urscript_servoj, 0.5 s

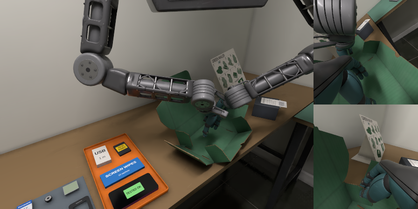R joints -28 40 -70 105 -69 -75 152, 112 -147 75, 37 28 -89, 76 -64 11, 0, tips 18 42 124, 26 55 126, 9 52 124, -10 43 56. L joints -10 23 -102 102 -49 -67 61, -34 -57 85, 8 9 -99, -64 77 2, 59, tips 15 -12 125, 24 -85 126, 6 -86 125, -9 -40 65. Torso joints 596. Base. Camera -587 214 513, 88 -10 -46, -13 -99 -4
servoj([-0.4895, 0.7005, -1.2203, 1.8380, -1.1985, -1.3052, 2.6523]) # right
rq_move(255) # right
set_thumb([0.018, 0.042, 0.124]) # right
set_index([0.026, 0.055, 0.126]) # right
set_middle([0.009, 0.052, 0.124]) # right
set_ring([-0.010, 0.043, 0.056]) # right
servoj([-0.1666, 0.3993, -1.7818, 1.7754, -0.8593, -1.1713, 1.0659]) # left
rq_move(98) # left
set_thumb([0.015, -0.012, 0.125]) # left
set_index([0.024, -0.085, 0.126]) # left
set_middle([0.006, -0.086, 0.125]) # left
set_ring([-0.009, -0.040, 0.065]) # left
set_torso([0.596])
set_base([0.000, 0.000, 0.0000])

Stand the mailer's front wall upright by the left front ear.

servoj([-0.4887, 0.6967, -1.2201, 1.8279, -1.1919, -1.3053, 2.6442]) # right
set_thumb([0.017, 0.074, 0.107]) # right
set_index([0.019, 0.035, 0.117]) # right
set_middle([0.005, 0.040, 0.117]) # right
servoj([-0.2574, 0.3843, -1.8636, 1.7974, -1.0078, -1.3344, 1.0468]) # left
rq_move(127) # left
set_thumb([0.015, -0.018, 0.124]) # left
set_index([0.024, -0.079, 0.126]) # left
set_middle([0.006, -0.080, 0.125]) # left
set_ring([-0.010, -0.040, 0.066]) # left
